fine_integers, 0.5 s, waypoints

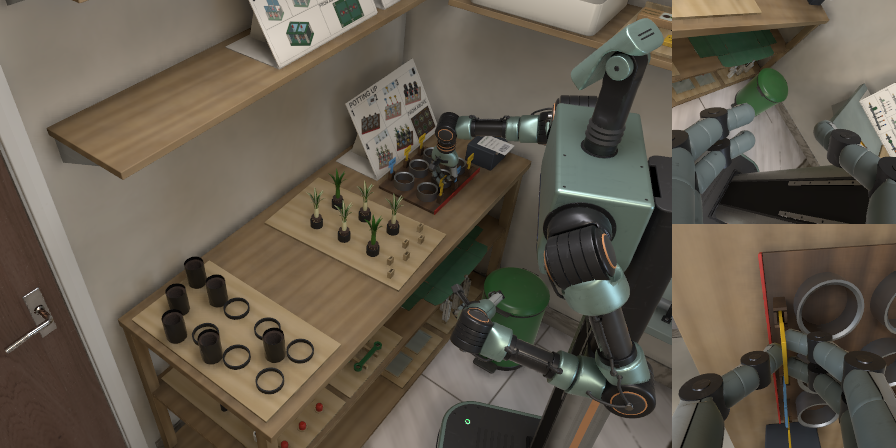R 371 -594 110, -2 -18 -98, 92 -40 5, 0, tips 0 -7 145, 12 7 146, -12 7 146. L 207 51 254, -8 -84 -53, -73 -31 60, 44, tips 0 31 145, 12 -30 147, -12 -30 147. Base. Camera 280 1110 1409, 19 -72 -67, -97 -26 0
37054,-59427,11000,25082,16426,-1787,0,0,-688,14466,1151,663,14626,-1152,705,14604,20703,5063,25406,19579,-9096,4025,4420,0,3137,14547,1152,-2993,14654,-1152,-2993,14654,0,0,0

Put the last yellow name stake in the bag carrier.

37061,-59458,9677,25008,16379,-1942,0,0,1612,13066,1151,-1537,13425,-1152,-1267,13562,20714,5096,25400,19573,-9095,4028,4462,0,3114,14577,1151,-3098,14665,-1152,-3098,14665,48,-50,-1
